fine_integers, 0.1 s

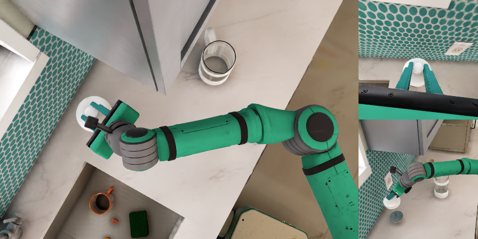R 205 806 241, 12 64 -76, 98 -18 0, 30. Camera 185 548 1270, 10 4 -99, 41 -91 0
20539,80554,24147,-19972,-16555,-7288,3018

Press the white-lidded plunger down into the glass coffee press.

20166,77173,28289,-20006,-16517,-7367,16
